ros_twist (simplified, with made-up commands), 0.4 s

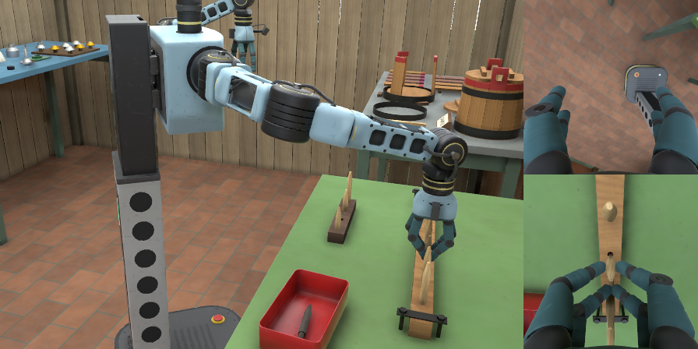R 425 -569 96, 0 0 -100, 82 -58 0, 10, tips 18 -13 130, 19 13 130, -19 8 131, -19 -5 131. L 308 396 305, 0 0 -100, 0 -100 0, 112, tips 19 66 131, 19 -66 131, -19 -66 131, -19 66 131. Base. Camera -198 -1351 642, 29 88 -38, 95 -31 1

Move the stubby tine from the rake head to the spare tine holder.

right_twist: {linear: {x: -0.020, y: 0.102, z: 0.141}, angular: {x: 0.00, y: 0.00, z: 0.00}}
right_gripper: {position: 0.000}
right_thumb: {thumb_x: 0.000, thumb_y: 0.000, thumb_z: 0.000}
right_index: {index_x: 0.000, index_y: 0.000, index_z: 0.000}
right_middle: {middle_x: 0.000, middle_y: 0.000, middle_z: 0.000}
right_ring: {ring_x: 0.000, ring_y: 0.000, ring_z: 0.000}
left_twist: {linear: {x: 0.000, y: 0.000, z: 0.000}, angular: {x: 0.00, y: 0.00, z: 0.00}}
left_gripper: {position: 0.112}
left_thumb: {thumb_x: 0.000, thumb_y: 0.000, thumb_z: 0.000}
left_index: {index_x: 0.000, index_y: 0.000, index_z: 0.000}
left_middle: {middle_x: 0.000, middle_y: 0.000, middle_z: 0.000}
left_ring: {ring_x: 0.000, ring_y: 0.000, ring_z: 0.000}
cmd_vel: {linear: {x: 0.000, y: 0.000}, angular: {z: 0.000}}
